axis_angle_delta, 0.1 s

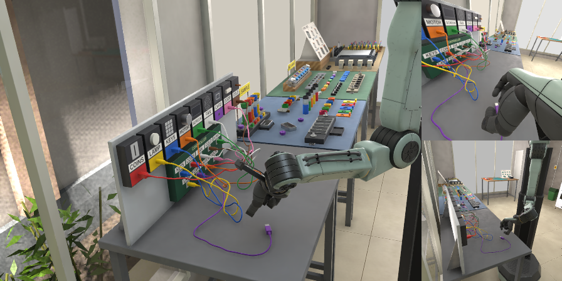R 450 -136 954, 33 -34 -88, -71 -70 1, 17, tips 22 31 129, 23 82 131, 8 52 89, -13 49 80. Base. Camera 825 768 1550, -26 -89 -36, -95 31 -8

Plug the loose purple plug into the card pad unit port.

position: -2.8 0.3 -3.7; rotation: 0.06 0.04 -1.00 7.0; gripper: 1.7; thumb: 0.0 -0.1 0.1; index: 0.0 0.0 0.0; middle: 0.0 0.0 0.0; ring: 0.0 0.0 0.0
base: 0.0 0.0 0.0
